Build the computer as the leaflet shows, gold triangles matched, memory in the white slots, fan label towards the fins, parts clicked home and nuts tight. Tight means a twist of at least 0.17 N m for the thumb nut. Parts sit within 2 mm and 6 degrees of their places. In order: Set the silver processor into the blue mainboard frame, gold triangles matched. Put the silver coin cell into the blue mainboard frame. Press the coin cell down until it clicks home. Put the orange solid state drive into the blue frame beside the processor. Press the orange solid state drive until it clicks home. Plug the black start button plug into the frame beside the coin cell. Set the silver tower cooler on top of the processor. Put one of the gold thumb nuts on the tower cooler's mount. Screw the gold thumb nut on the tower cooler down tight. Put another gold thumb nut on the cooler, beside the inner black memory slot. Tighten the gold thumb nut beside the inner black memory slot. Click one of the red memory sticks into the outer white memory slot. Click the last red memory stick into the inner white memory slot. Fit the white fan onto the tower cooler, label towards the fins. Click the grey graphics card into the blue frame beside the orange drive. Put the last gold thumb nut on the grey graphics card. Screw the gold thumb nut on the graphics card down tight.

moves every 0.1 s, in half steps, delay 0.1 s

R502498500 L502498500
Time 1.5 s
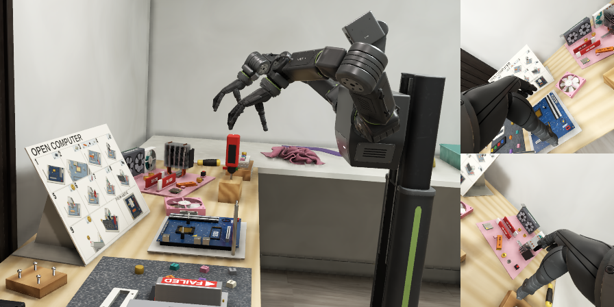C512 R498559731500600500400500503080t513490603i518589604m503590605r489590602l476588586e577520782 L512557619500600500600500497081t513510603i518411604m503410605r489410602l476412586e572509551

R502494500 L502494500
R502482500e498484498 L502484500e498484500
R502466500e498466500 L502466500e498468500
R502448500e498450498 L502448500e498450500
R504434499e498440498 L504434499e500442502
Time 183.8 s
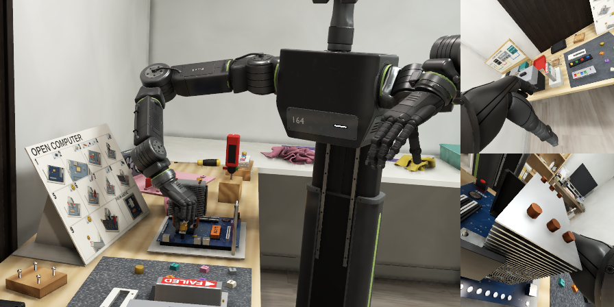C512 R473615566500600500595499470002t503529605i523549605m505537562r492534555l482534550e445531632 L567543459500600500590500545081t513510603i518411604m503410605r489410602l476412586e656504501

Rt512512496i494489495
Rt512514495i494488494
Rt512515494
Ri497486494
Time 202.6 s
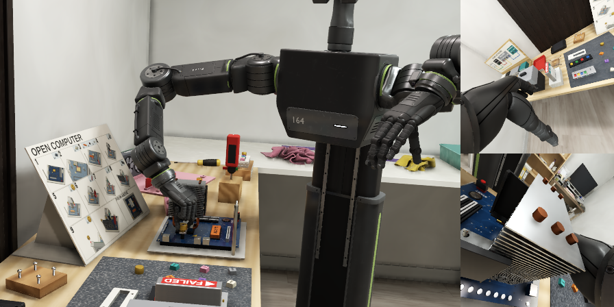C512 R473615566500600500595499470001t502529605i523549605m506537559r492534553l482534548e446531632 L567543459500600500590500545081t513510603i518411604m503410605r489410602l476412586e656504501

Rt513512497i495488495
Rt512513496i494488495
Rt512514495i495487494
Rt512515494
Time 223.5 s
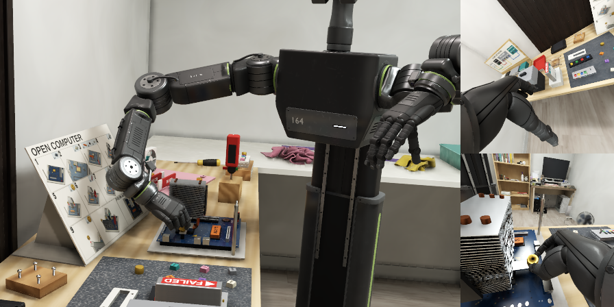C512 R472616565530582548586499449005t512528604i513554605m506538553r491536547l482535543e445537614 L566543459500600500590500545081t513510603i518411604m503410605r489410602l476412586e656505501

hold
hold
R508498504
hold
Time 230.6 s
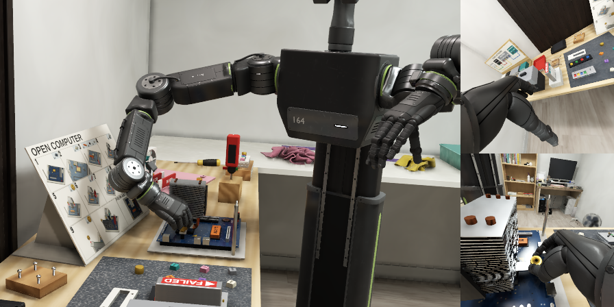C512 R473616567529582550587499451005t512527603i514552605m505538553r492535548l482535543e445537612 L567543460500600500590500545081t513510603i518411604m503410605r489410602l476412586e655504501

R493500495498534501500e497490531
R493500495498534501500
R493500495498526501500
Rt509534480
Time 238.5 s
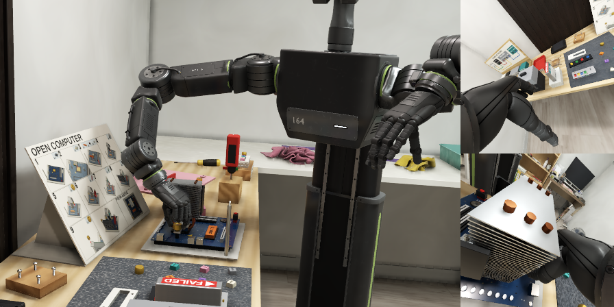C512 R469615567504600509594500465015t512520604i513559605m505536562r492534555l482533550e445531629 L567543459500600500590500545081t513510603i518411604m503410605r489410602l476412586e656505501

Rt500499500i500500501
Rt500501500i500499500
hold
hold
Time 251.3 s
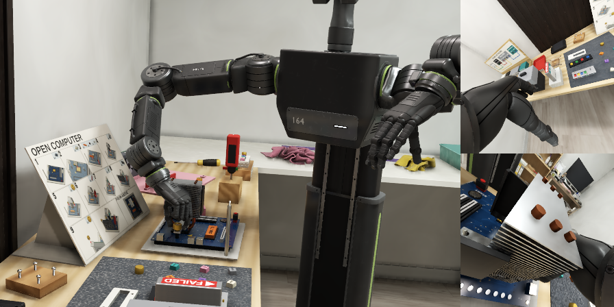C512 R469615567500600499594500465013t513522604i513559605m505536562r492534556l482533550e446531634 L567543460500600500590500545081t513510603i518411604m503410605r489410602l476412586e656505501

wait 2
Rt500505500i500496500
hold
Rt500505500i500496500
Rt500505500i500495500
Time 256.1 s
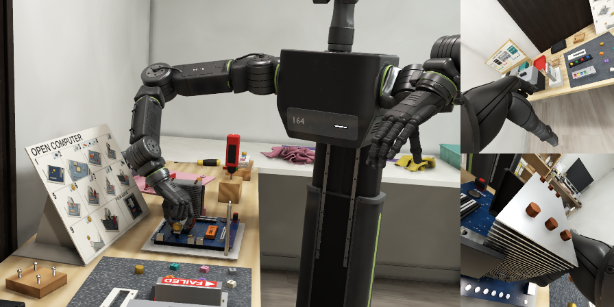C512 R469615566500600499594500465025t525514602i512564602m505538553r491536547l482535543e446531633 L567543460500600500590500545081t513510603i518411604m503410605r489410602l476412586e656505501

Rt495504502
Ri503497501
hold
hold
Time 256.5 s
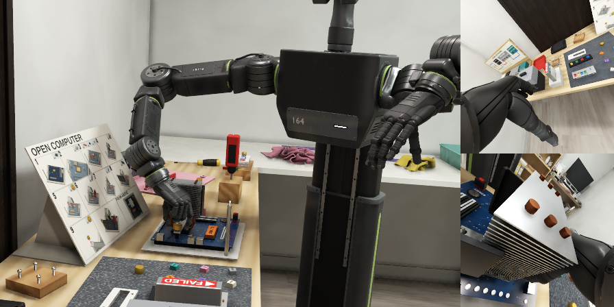C512 R469615566500600499594500465023t518515605i516564605m505538553r491536547l482535543e446531633 L567543459500600500590500545081t513510603i518411604m503410605r489410602l476412586e656505501

Ri501500500
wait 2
R500500500513500497500t495502499i495497500m500499510r500498509l501497507
R500500500525500492500t496514497i496489498m500499509r500498508l501498506
R500500497534500488500t496502500i496500500m500499508l500498506
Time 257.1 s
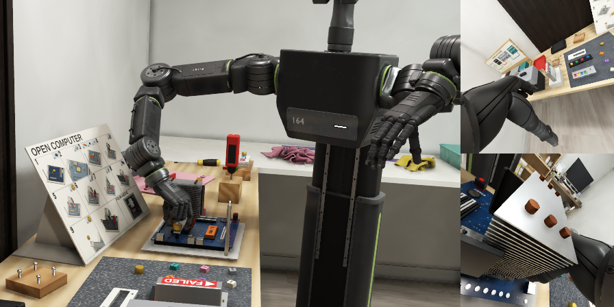C512 R469615566500600500594500465021t517516605i517563605m505537555r491535548l482535544e446531633 L567543459500600500590500545081t513510603i518411604m503410605r489410602l476412586e656505501

R500500497538500487500t499506499i500495499m500500502r500500502l500500502
R500500497540500485500t499494501i499503501m500500501
R502500499540500485500
R502500499540500485500i499503501e500512430
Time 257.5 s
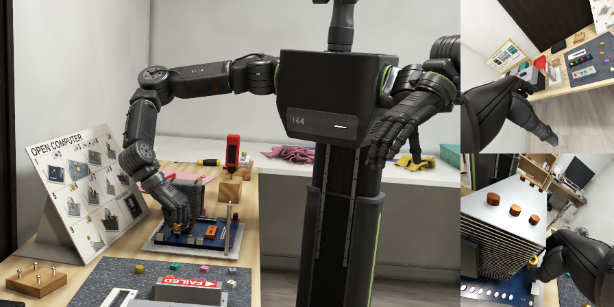C512 R469615566507598520594500465012t513522604i513558605m505536562r491534555l482533550e445533625 L567543459500600500590500545081t513510603i518411604m503410605r489410602l476412586e656505501

R502500499540498485500t500498500
R500502500540498485500
R499502498538500487500
R500502500528500490500
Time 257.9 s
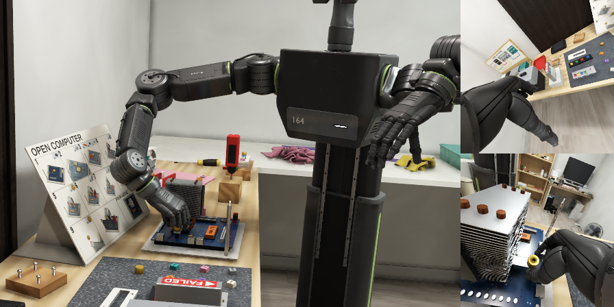C512 R469615566515590540594500465018t512518604i513561606m505536562r491534555l482533550e445535614 L567543459500600500590500545081t513510603i518411604m503410605r489410602l476412586e656504501

hold
hold
hold
hold
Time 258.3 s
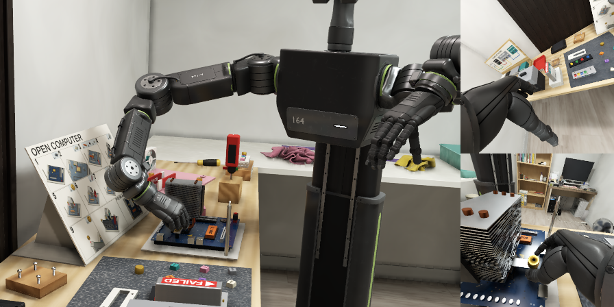C512 R469616566519584551594500465018t512518604i512561606m505536562r491534555l482533550e446537609 L567543459500600500590500545081t513510603i518411604m503410605r489410602l476412586e656505501

hold
Rt500503500i500496500
R501498502t500505500i500494500
Ri500494500
Rt500504500i500494500
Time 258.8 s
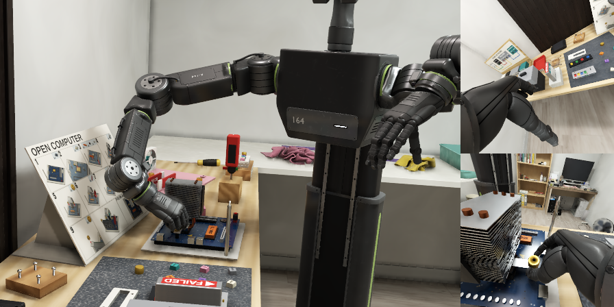C512 R469616566519584551594500465013t513521604i513557606m505536562r491534555l482533550e446537609 L567543459500600500590500545081t513510603i518411604m503410605r489410602l476412586e656504501

Rt500504500i501494500
Ri500499499
Rt501507498i502490497
Rt503524491i505474488m500500498r500500498l500500498
Rt505537480i508461477m500500497
Rt506540476i510459472r500500497l501500498
Rm500500497l501501498
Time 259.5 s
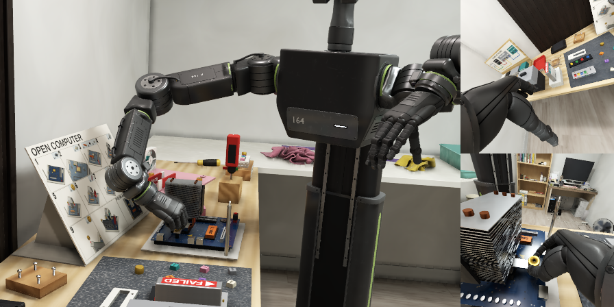C512 R469616566519584551594500465007t512525604i513553605m505537560r491534553l482533548e446537609 L567543459500600500590500545081t513510603i518411604m503410605r489410602l476412586e656505501

Rr500500498
Ri510459472m500500497r500500498l500500498
Rt507538477r500500498l500500498
hold
Ri510458471m500500497r500501498l500501498
hold
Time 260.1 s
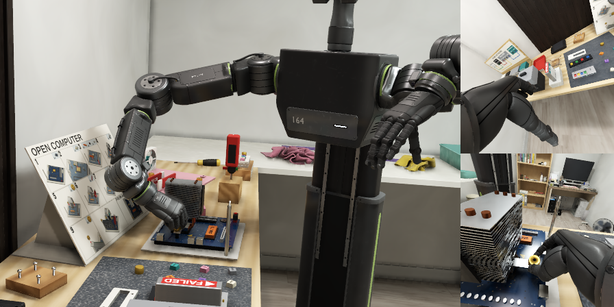C512 R469615567519584551594500465006t512527603i513554605m505537557r492534550l482534545e446537609 L567543460500600500590500545081t513510603i518411604m503410605r489410602l476412586e656504501

R501500502500502500500
R501500502500512500500m500501498r500501498l500501499
R498500501500526500500
R498498501500536500500
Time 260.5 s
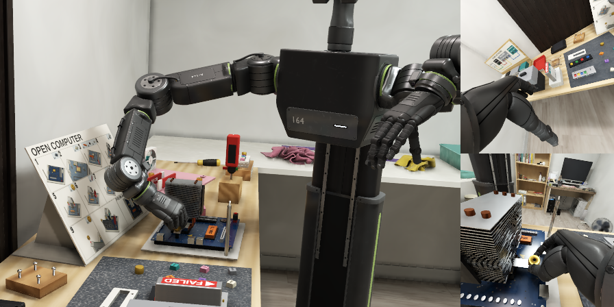C512 R469616566520584550593500463006t512527603i513554605m505537553r492535548l482535544e446537609 L567543459500600500590500545081t513510603i518411604m503410605r489410602l476412586e656504501

R497498503500540500500
R497498503500542500500
R497500503500542500500
R498500501500542500500t511537478r500501500e499490543
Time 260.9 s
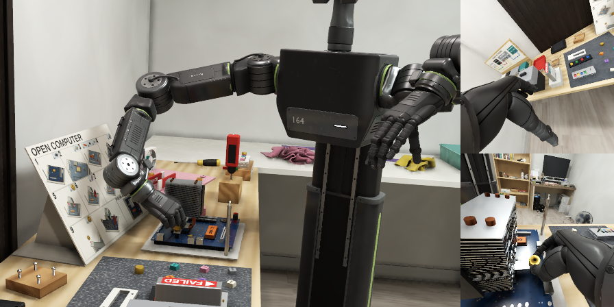C512 R469615567530584545583500444006t508528603i514554605m505538553r492535547l482535543e445537615 L567543460500600500590500545081t513510603i518411604m503410605r489410602l476412586e656504501

R498500501498540501500
R498500501498530501500
hold
R497498497t512536478
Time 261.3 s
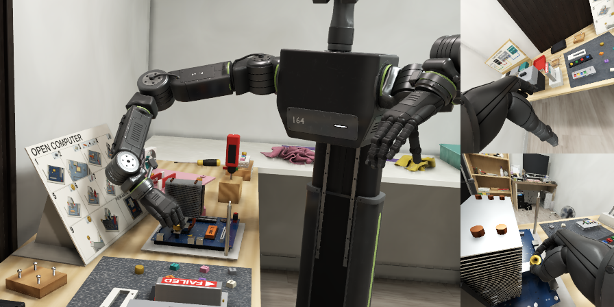C512 R469616567538584539571500430005t509528603i514554605m505538553r492536547l482535543e445536622 L567543460500600500590500545081t513510603i518411604m503410605r489410602l476412586e656504501

R497498497499504498500
hold
hold
R499498496
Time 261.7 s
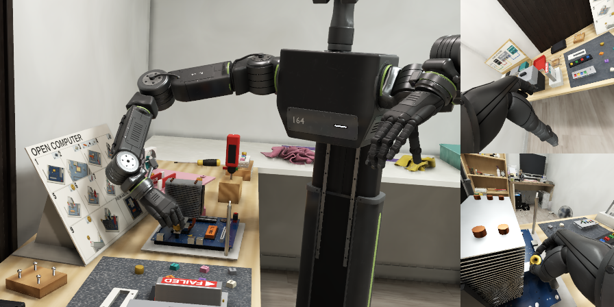C512 R469616567539584538570500428005t510528603i514554605m505538553r492536547l482535543e445536623 L567543460500600500590500545081t513510603i518411604m503410605r489410602l476412586e655504501

R499498496498500501500
R499498496498490501500t512536477i509458471
R499498496498478501500
R501498494500470500500
R501498494500466500500
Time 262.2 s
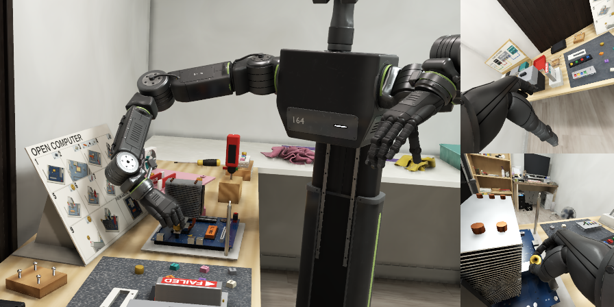C512 R469616567537584540574500433005t512528603i514554605m505538553r492536547l482535543e445536622 L567543460500600500590500545081t513510603i518411604m503410605r489410602l476412586e655504501

R499498496500474500500
hold
hold
hold
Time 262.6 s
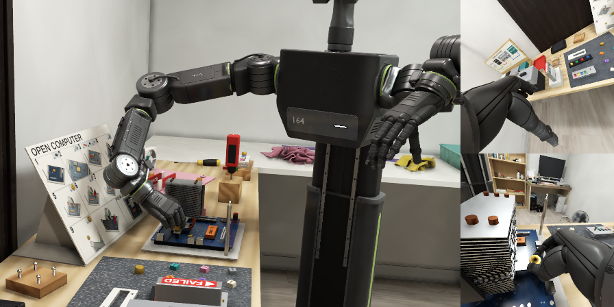C512 R469616567532584545582499443005t515528603i513554605m505538553r492536547l482535543e445537617 L567543459500600500590500545081t513510603i518411604m503410605r489410602l476412586e656504501

hold
R501500502500500500500
hold
hold
hold
R501498502500500500500
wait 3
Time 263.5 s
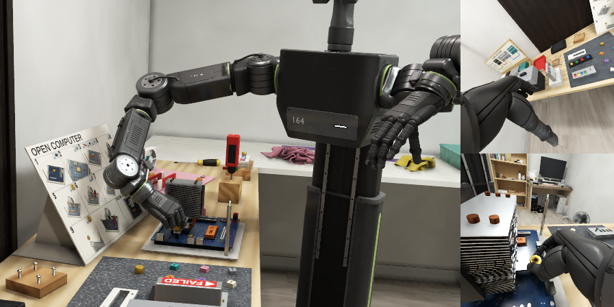C512 R469616567532584545583498444005t515528603i513553605m505538553r492536547l482535543e445537617 L567543459500600500590500545081t513510603i518411604m503410605r489410602l476412586e656505501

hold
Rt503520492i504476490
Rt501500500i500499500
Rt500499500i500501500
Rt501499500i500502500
Rt501499499i500502499
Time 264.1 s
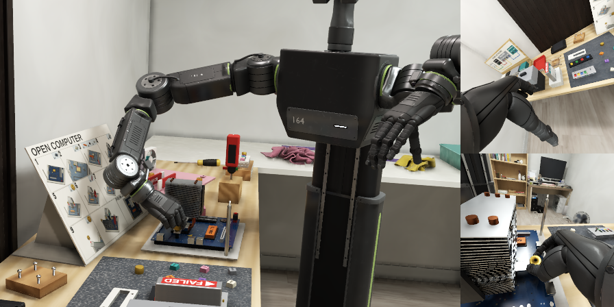C512 R469616567532584545583499444008t515525604i513555605m505538553r492536547l482535543e445537617 L567543459500600500590500545081t513510603i518411604m503410605r489410602l476412586e656505501

Ri500502500
R501500502t499492500i500507500m500499504r500500501l500499502
Rm500500505r500497503
Rt498494501i500504500m500500505r500498505l501498504
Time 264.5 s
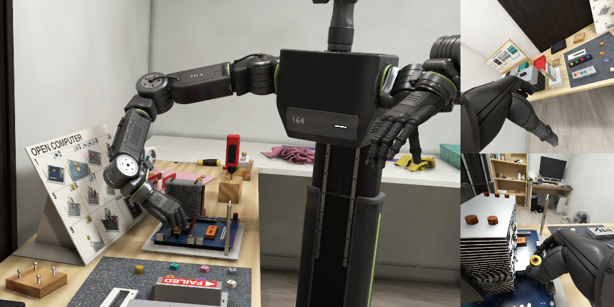C512 R469616567532584545583499444015t515521603i513560605m505537555r492536548l481535544e445537617 L567543459500600500590500545081t513510603i518411604m503410605r489410602l476412586e656505501

Ri499500500m500500505r500499503l500500503
Rm500499504r500500502l500500503
Rt499500501m500499504r500500502l500500502
hold
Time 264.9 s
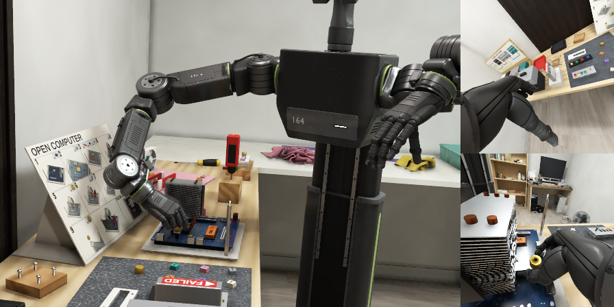C512 R469616567532584545583499444019t513517604i512562605m506536561r492534552l481534548e445537617 L567543459500600500590500545081t513510603i518411604m503410605r489410602l476412586e656505501

Rr500500502
Rr500500502l500500501
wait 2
R499490498500500503500r500500501l501499501
R497480497
R497458497
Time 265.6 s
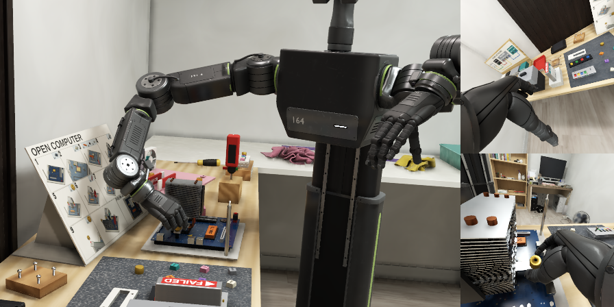C512 R469615567531584545583499444019t513517605i512562605m506536562r492534555l482533550e445537617 L567543459500600500590500545081t513510603i518411604m503410605r489410602l476412586e656505501

R500434500501502502500
R496402501498506501500
R488376505497512503500
R474360506495524504500e500442575
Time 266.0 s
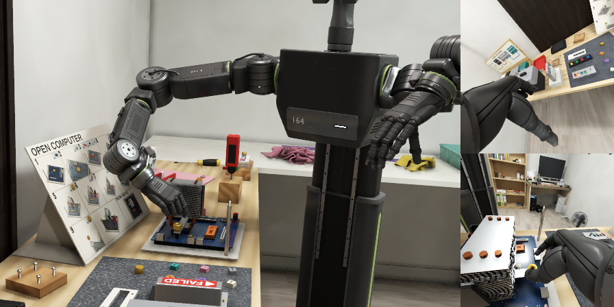C512 R468605566531584544582500443019t513517605i512562605m506536562r492534556l482533550e444533620 L567543459500600500590500545081t513510603i518411604m503410605r489410602l476412586e656505501

R461354509494534505500e506442586
R444356510491546508500e513448591
R429362512489554509500
R414374512489562512500
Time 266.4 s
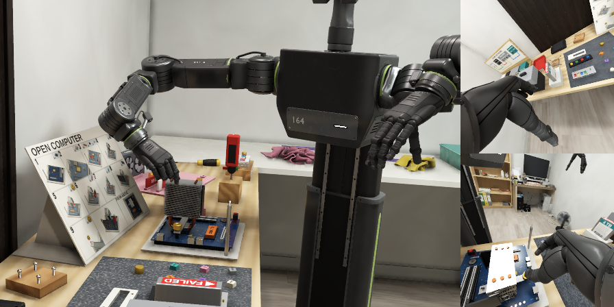C512 R462583567535587535570501428019t513517605i512562605m506536562r492534556l482533550e445524633 L567543459500600500590500545081t513510603i518411604m503410605r489410602l476412586e656505501

R402386513489568515500
R392404514490574516500
R391418515491576518500
R393436515492576519500
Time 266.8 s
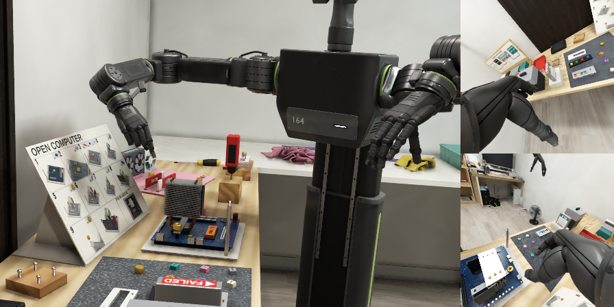C512 R447565568537592516539500408019t513517605i512562605m506536562r492534556l482533550e449520647 L567543460500600500590500545081t513510603i518411604m503410605r489410602l476412586e656505501

R402450513495572519500
R418464511497564518500
R435476509497552515500
R460486505498536510500
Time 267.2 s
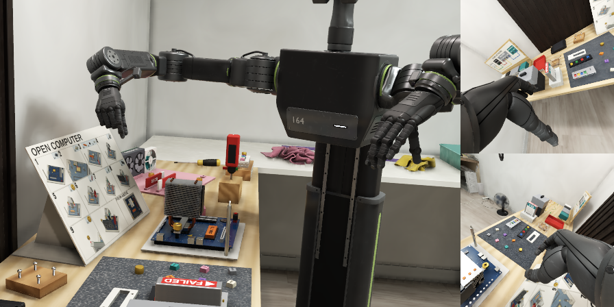C512 R431558569531595500502500400019t513517605i512562605m506536562r492534556l482533550e453519655 L567543460500600500590500545081t513510603i518411604m503410605r489410602l476412586e656504501

hold
R494498502500508503500
hold
hold
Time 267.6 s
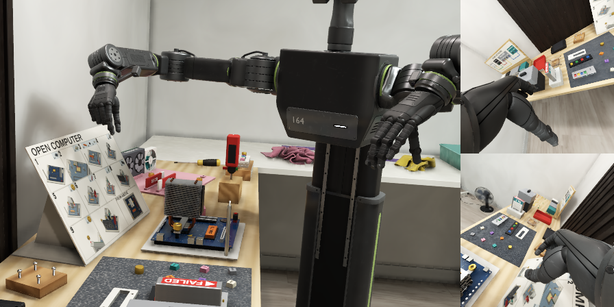C512 R427557569527596496490499400019t513517605i512562605m506536562r492534556l482533550e454519657 L567543460500600500590500545081t513510603i518411604m503410605r489410602l476412586e656504501

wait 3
R503498500
hold
hold
B499501497
B495503489
B489505478
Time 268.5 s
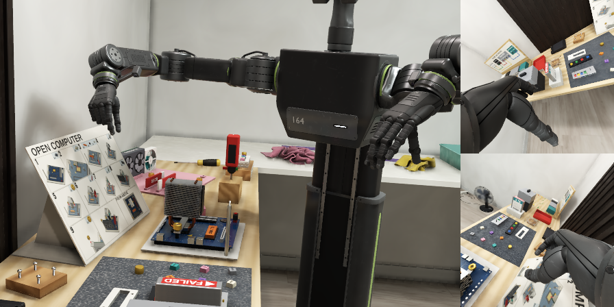C512 R427557570527596496490499401019t513517605i512562605m506536562r492534556l482533550e455519658 L566543460500600500590500544081t513510603i518411604m503410605r489410602l476412586e655504501

B482509466
B476512454
B472515444
B468517435
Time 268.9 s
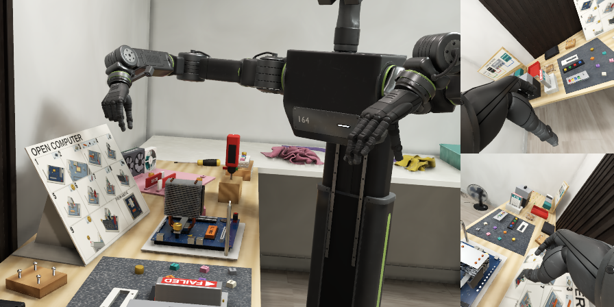C512 R432557591527596493479499402019t513517605i512562605m506536562r492534556l482533550e467519672 L558543466500600500594500534081t513510603i518411604m503410605r489410602l476412586e653505497

B465520428
B462521423
B461522420
B460522418
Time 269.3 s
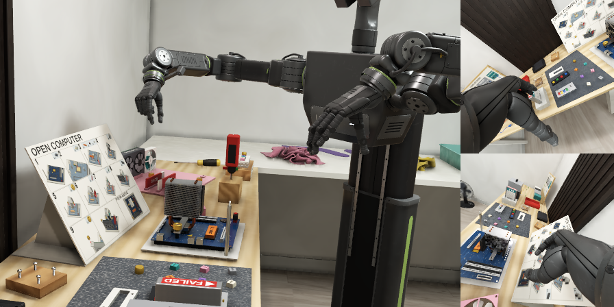C512 R448557628525596488459499409019t513517605i512562605m506536562r492534556l482533550e497519699 L545543479500600500599500514081t513510603i518411604m503410605r489410602l476412586e644505490

B461523418
B462522421
B464521426
B466518432
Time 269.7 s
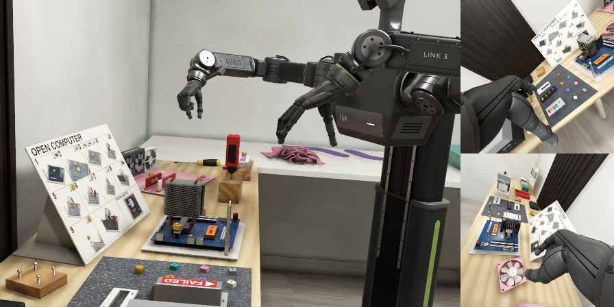C512 R474557664521596482439499421019t513517605i512562605m506536562r492534556l482533550e539519722 L535543497500600500600500490081t513510603i518411604m503410605r489410602l476412586e633504485

R502500499 B470516439
B474514448
B480511459
B485507471
